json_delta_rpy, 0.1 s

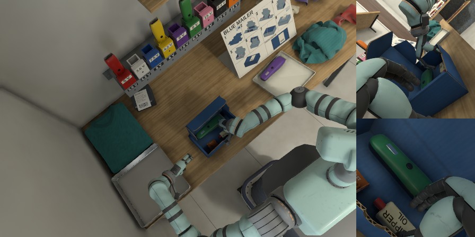R 452 100 44, -12 -2 -99, 99 11 -12, 40, tips 13 13 105, 18 63 105, 3 68 106. L 410 353 119, 13 -40 -91, -28 86 -42, 53, tips 13 -6 105, 18 -72 106, 4 -72 105. Base. Camera 146 317 1268, 38 -5 -92, -56 -81 -19

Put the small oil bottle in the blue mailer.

{"right": {"position": {"x": -5.2, "y": -4.5, "z": 18.8}, "rotation": {"roll": 0.5, "pitch": -1.4, "yaw": 2.3}, "index": {"index_x": 0.0, "index_y": 1.1, "index_z": 0.0}, "middle": {"middle_x": -0.4, "middle_y": -1.1, "middle_z": 0.0}}}
